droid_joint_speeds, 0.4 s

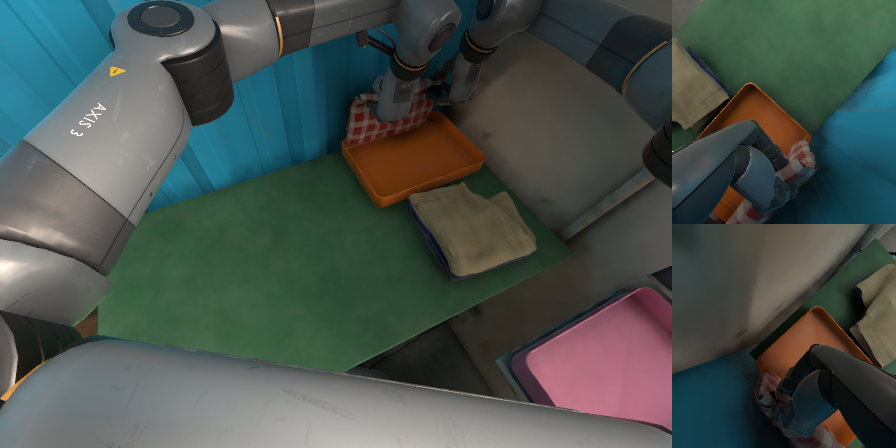R joints 85 42 -84 43 -75 66 -25, 772 -137 145, 64 51 -57, -41 -41 -82, 0, tips 16 30 123, 23 46 123, 6 46 124, -13 47 121. L joints 93 22 -81 50 -100 83 70, 680 8 150, 75 35 -56, 53 19 82, 0, tips 16 -28 123, 23 -44 123, 6 -45 124, -13 -47 121. Torso joints 597. Base. Head 8 58. Camera 118 9 537, 53 7 -85, 14 -99 0

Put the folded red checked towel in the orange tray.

[0.02, -0.08, -0.04, -0.11, -0.01, 0.11, -0.03, 1.00, 0.000, 0.000, 0.000, 0.000, 0.000, 0.000, 0.000, 0.000, 0.000, 0.000, 0.000, 0.000, -0.05, -0.01, 0.04, -0.05, 0.07, 0.01, -0.06, 1.00, 0.000, 0.000, 0.000, 0.000, 0.000, 0.000, 0.000, 0.000, 0.000, 0.000, 0.000, 0.000, 0.000, 0.000, 0.000, 0.000, 0.00, 0.00]
